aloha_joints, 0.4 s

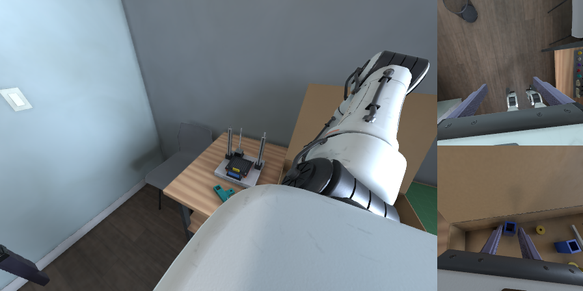R joints 30 118 -110 101 35 -28 -33, -27 -766 44, -19 -55 -81, -95 30 2, 44. L joints 85 25 -79 92 -94 99 -115, 479 95 192, 0 0 -100, 0 -100 0, 128. Torso joints 403. Base. Head -60 34. Camera 114 -77 590, 41 -72 -57, -87 -50 0
[1.484, 0.443, -1.380, 1.599, -1.646, 1.725, -1.999, 1.00, 0.520, 2.055, -1.921, 1.758, 0.606, -0.480, -0.574, 0.34, 0.403, 0.000, 0.000, 0.000, -1.051, 0.601]

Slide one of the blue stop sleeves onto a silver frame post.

[1.484, 0.443, -1.380, 1.599, -1.645, 1.725, -1.999, 1.00, 0.544, 2.024, -1.950, 1.737, 0.580, -0.485, -0.545, 0.34, 0.403, 0.000, 0.000, 0.000, -1.049, 0.601]
